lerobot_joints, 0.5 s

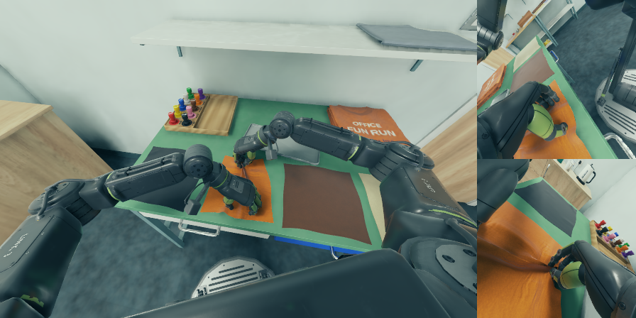R joints 63 48 -70 105 81 -57 -15, 467 -117 15, 1 1 -100, 41 91 1, 0, tips 18 45 121, 28 56 125, 3 52 123, -13 51 122, -27 53 109. L joints 65 21 -79 113 85 -66 -28, 293 -66 15, 0 -1 -100, 40 92 -1, 47, tips 15 -17 124, 21 -79 125, 4 -79 125, -12 -79 121, -28 -81 109. Torso joints 336. Base. Head -12 50. Camera 97 -17 500, 63 -13 -77, -21 -98 0
{"right_j1.pos": 62.6, "right_j2.pos": 48.0, "right_j3.pos": -69.7, "right_j4.pos": 105.0, "right_j5.pos": 81.3, "right_j6.pos": -57.0, "right_j7.pos": -15.0, "right_grip.pos": 0, "right_thumb_x.pos": 18.0, "right_thumb_y.pos": 45.1, "right_thumb_z.pos": 121.5, "right_index_x.pos": 27.6, "right_index_y.pos": 55.6, "right_index_z.pos": 124.9, "right_middle_x.pos": 3.4, "right_middle_y.pos": 52.4, "right_middle_z.pos": 123.5, "right_ring_x.pos": -12.8, "right_ring_y.pos": 51.3, "right_ring_z.pos": 121.8, "right_little_x.pos": -27.5, "right_little_y.pos": 53.4, "right_little_z.pos": 109.2, "left_j1.pos": 64.7, "left_j2.pos": 21.1, "left_j3.pos": -79.3, "left_j4.pos": 112.6, "left_j5.pos": 85.3, "left_j6.pos": -66.0, "left_j7.pos": -28.5, "left_grip.pos": 49, "left_thumb_x.pos": 15.4, "left_thumb_y.pos": -16.8, "left_thumb_z.pos": 123.9, "left_index_x.pos": 21.1, "left_index_y.pos": -79.5, "left_index_z.pos": 125.0, "left_middle_x.pos": 3.9, "left_middle_y.pos": -78.6, "left_middle_z.pos": 125.1, "left_ring_x.pos": -12.3, "left_ring_y.pos": -79.3, "left_ring_z.pos": 121.4, "left_little_x.pos": -27.9, "left_little_y.pos": -81.5, "left_little_z.pos": 109.0, "t1.pos": 335.9, "forward.pos": 0.0, "left.pos": 0.0, "turn_left.pos": 0.0, "pan.pos": -12.1, "tilt.pos": 50.0}

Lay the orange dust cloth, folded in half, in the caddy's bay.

{"right_j1.pos": 62.5, "right_j2.pos": 47.9, "right_j3.pos": -69.9, "right_j4.pos": 104.8, "right_j5.pos": 81.3, "right_j6.pos": -57.1, "right_j7.pos": -15.2, "right_grip.pos": 0, "right_thumb_x.pos": 20.0, "right_thumb_y.pos": 73.1, "right_thumb_z.pos": 105.5, "right_index_x.pos": 19.2, "right_index_y.pos": 37.1, "right_index_z.pos": 116.1, "right_middle_x.pos": 4.6, "right_middle_y.pos": 44.3, "right_middle_z.pos": 119.6, "right_ring_x.pos": -12.8, "right_ring_y.pos": 50.3, "right_ring_z.pos": 121.8, "right_little_x.pos": -27.4, "right_little_y.pos": 52.6, "right_little_z.pos": 109.1, "left_j1.pos": 64.5, "left_j2.pos": 21.0, "left_j3.pos": -79.4, "left_j4.pos": 112.3, "left_j5.pos": 85.3, "left_j6.pos": -65.9, "left_j7.pos": -28.8, "left_grip.pos": 50, "left_thumb_x.pos": 15.3, "left_thumb_y.pos": -16.6, "left_thumb_z.pos": 124.9, "left_index_x.pos": 21.1, "left_index_y.pos": -80.5, "left_index_z.pos": 126.0, "left_middle_x.pos": 3.9, "left_middle_y.pos": -79.4, "left_middle_z.pos": 125.1, "left_ring_x.pos": -12.3, "left_ring_y.pos": -79.5, "left_ring_z.pos": 121.4, "left_little_x.pos": -27.9, "left_little_y.pos": -81.7, "left_little_z.pos": 109.0, "t1.pos": 335.7, "forward.pos": 0.0, "left.pos": -0.1, "turn_left.pos": 0.0, "pan.pos": -12.0, "tilt.pos": 50.0}
